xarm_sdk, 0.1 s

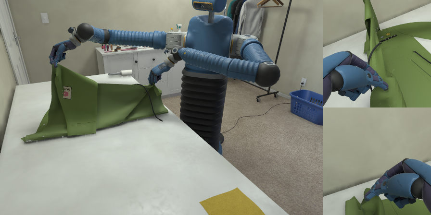R 747 -679 357, 66 1 -75, 1 -100 0, 0, tips 18 37 144, 15 53 140, 7 38 66, -10 36 58. L 422 -260 199, -24 -31 -92, -80 59 1, 0, tips 18 -45 144, 14 -59 142, 6 -37 67, -9 -36 58. Camera 1633 191 682, -85 -28 -45, -32 95 1
right.set_servo_cartesian([746.8, -678.7, 357.1, 180.0, -41.0, 0.8])
right.set_gripper_position(0)
right.move_thumb(17.9, 37.5, 143.6)
right.move_index(14.9, 52.7, 140.2)
right.move_middle(6.5, 38.0, 66.2)
right.move_ring(-9.5, 35.6, 57.7)
left.set_servo_cartesian([421.6, -260.1, 199.2, 179.7, -23.2, -126.3])
left.set_gripper_position(0)
left.move_thumb(18.0, -44.6, 143.8)
left.move_index(13.9, -59.4, 141.6)
left.move_middle(6.2, -37.1, 67.2)
left.move_ring(-9.5, -35.9, 57.5)

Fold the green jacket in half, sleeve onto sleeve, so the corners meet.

right.set_servo_cartesian([712.2, -713.1, 331.3, 180.3, -39.8, 0.6])
right.move_thumb(19.7, 81.2, 130.9)
right.move_index(21.9, 14.2, 117.8)
right.move_middle(6.7, 37.4, 65.7)
right.move_ring(-9.5, 35.6, 57.6)
left.set_servo_cartesian([400.5, -275.8, 185.3, 179.6, -21.4, -125.8])
left.move_thumb(19.8, -82.2, 131.2)
left.move_index(21.8, -13.9, 117.5)
left.move_middle(6.5, -37.1, 66.5)
left.move_ring(-9.5, -36.0, 57.5)
